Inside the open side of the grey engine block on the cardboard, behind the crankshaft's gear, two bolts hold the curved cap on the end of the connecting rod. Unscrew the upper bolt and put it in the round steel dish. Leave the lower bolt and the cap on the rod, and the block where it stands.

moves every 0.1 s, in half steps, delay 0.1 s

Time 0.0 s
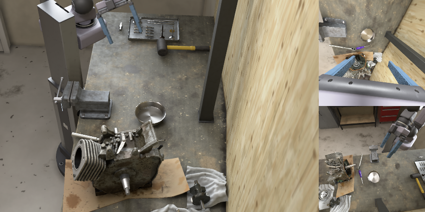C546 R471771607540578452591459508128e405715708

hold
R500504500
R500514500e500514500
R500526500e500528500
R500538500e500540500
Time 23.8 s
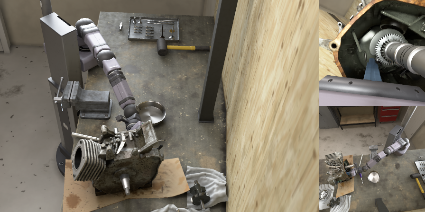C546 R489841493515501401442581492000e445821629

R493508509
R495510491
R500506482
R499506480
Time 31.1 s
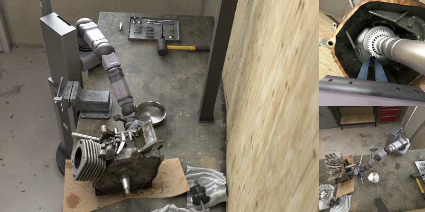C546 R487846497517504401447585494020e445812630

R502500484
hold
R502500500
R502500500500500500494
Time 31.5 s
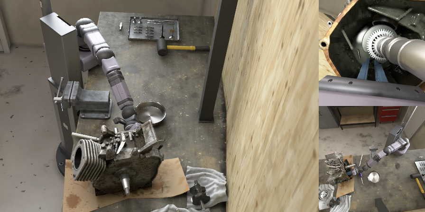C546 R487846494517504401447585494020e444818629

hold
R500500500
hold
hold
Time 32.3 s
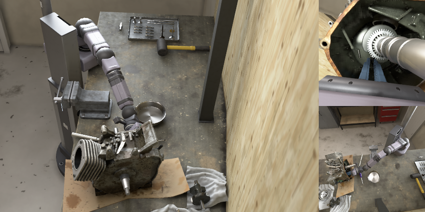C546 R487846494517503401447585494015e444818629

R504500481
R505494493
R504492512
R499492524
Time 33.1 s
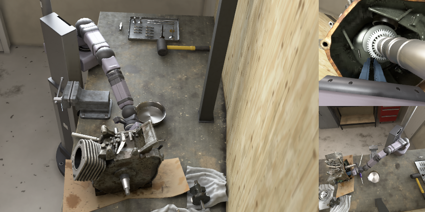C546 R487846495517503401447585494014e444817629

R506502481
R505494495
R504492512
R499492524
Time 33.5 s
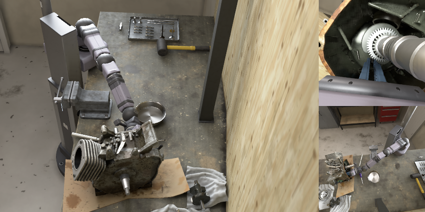C546 R488846491517504401447585495014e444826629

R495500521
R493508507
R496510486
R501510474
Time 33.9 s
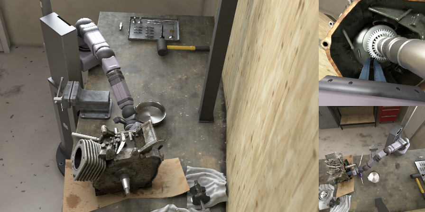C546 R487846495517503401447585494014e444817629

R505502479
R505494495
R502492514
R499490524
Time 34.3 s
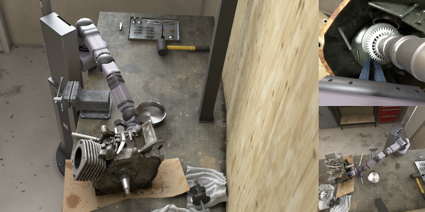C546 R488846491517504401447585495014e444826629

R501490520
hold
hold
R498502500
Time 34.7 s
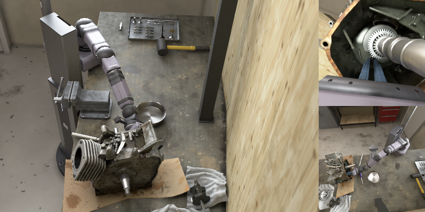C546 R488846495516505401447585495015e445817629

R494508499
R494510485
R501508474
R505502479
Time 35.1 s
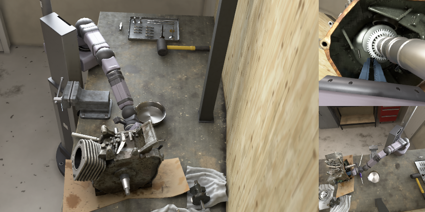C546 R487846494517503401447585494015e444820629

R507494493
R504492512
R499492524
R495498523
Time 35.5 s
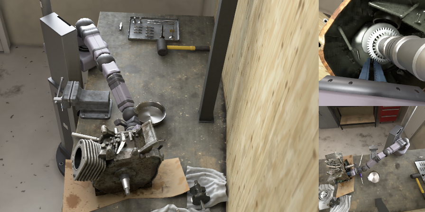C546 R488846492516504401447585495015e445824629

R491506511
R495510491
R499510474
R503504477502500500500
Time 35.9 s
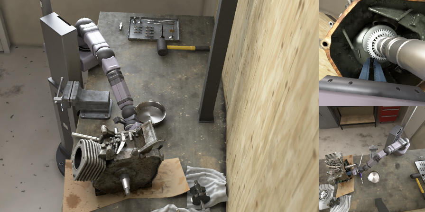C546 R487846494517503401447585494015e444819629

R507496489
R505492507
R501492522
R497494525
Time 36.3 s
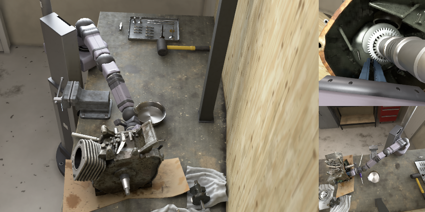C546 R488846492517504402447585495014e445824629

hold
hold
hold
R502496502500500500485
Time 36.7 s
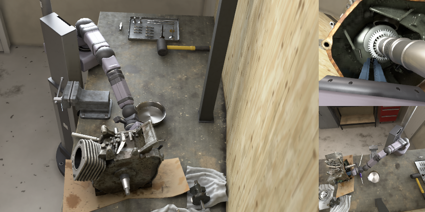C546 R488845495517504402447585495015e445816629

hold
hold
hold
R500498500
R498502500
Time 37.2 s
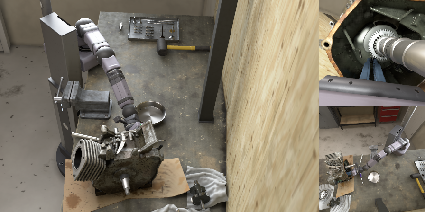C546 R488845495517505402447585495012e445816630

R496504501
hold
hold
R496504501500500500504
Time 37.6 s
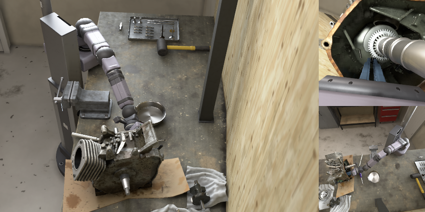C546 R488845495517504402447585494012e445817629

R498504500
R500504500
R504506501502498500500
R508508503504498499500
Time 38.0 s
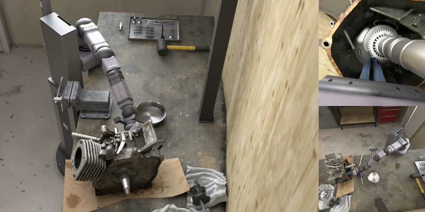C546 R488845495517504402447585494012e445817629

R510512503504496499500
R510508503504496499500
R508506503504496499500
R508506503504496501500
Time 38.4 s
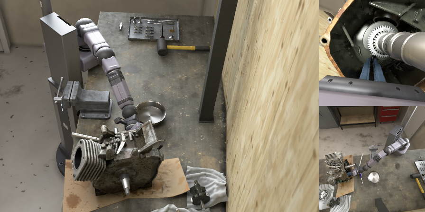C546 R489847495520506402447585494013e445817629

R510508503
R510506501502498500500
R510506503504496499500
R508506503
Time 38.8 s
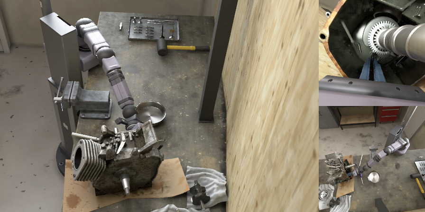C546 R492849496522508403447585495013e445817629

R506504501502498500500
R506504501502498500500
hold
R500500500
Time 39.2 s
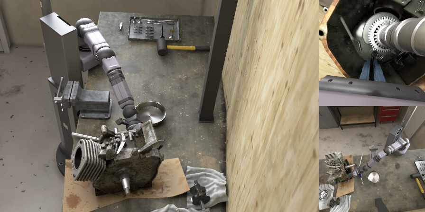C546 R493850496524510403447585496013e445817629

hold
hold
R499498508
R496498517
R494496529
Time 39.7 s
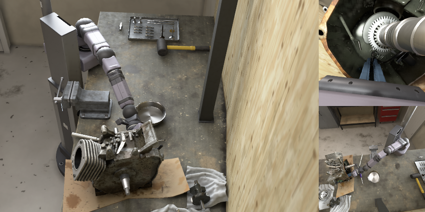C546 R493850497524510403447585496013e445816630

R491496541
R484492559
R477488572
R477486584
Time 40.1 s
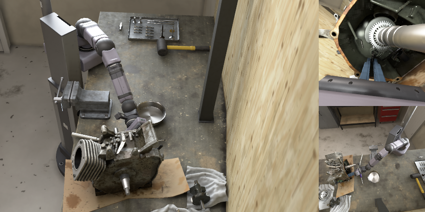C546 R491849505524510403447585496013e445803633

R482482591
R497466587506508499500
R511452579511516494500
R516454577516522486500
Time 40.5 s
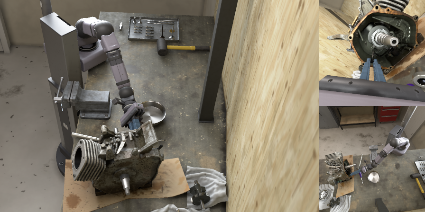C546 R488844524523511403448585498013e444785642

R512468577523526475500
R510486573529528458500
R509500571535530445500
R509512569538532434500
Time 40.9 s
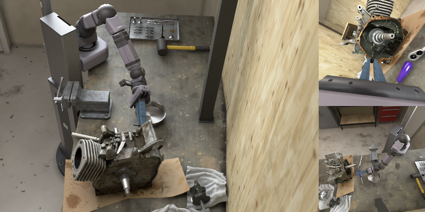C546 R491837540509524403467592519013e446773655

R511518571539534430500
R511522569539536428500
R515522569539538428500
R515520569539540428500
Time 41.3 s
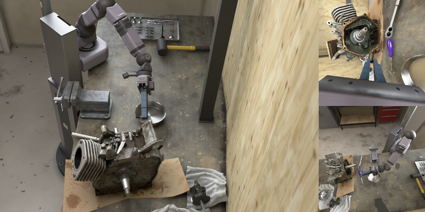C546 R493840555504546411522586546013e445767664

R517520568539542430500
R519520566539542432500
R521524564538540436500
R518528556533536445500
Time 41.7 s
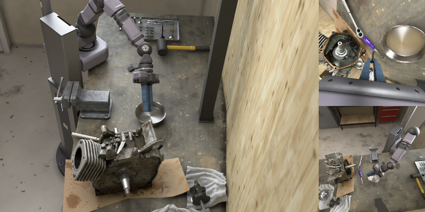C546 R497845570509566425574546550013e441762669

R516534546528532454500
R512538531520524467500
R507540521513516478500
R504534514508508487500
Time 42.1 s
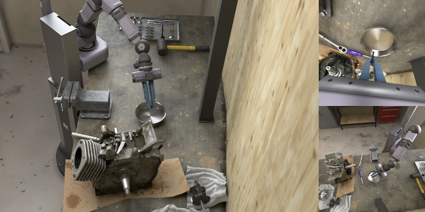C546 R500851580518575436593507535013e439761670

R501526508505504493500
R500514502
hold
hold
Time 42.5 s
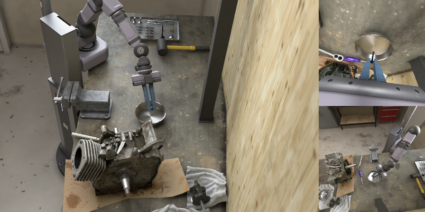C546 R501857581520576439595500531013e440762669

hold
R500508500500500500507
R500518500
R500528500
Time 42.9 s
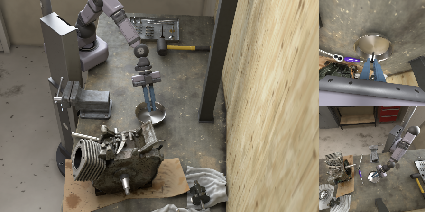C546 R501858581520577439595500531013e440762669

R500530500
R500530500
R500526500
R500522500
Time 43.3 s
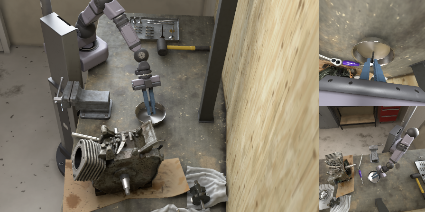C546 R501864581520577439595500531013e442764667

R500520502
R500516500
R500512500500500500507
R498508500
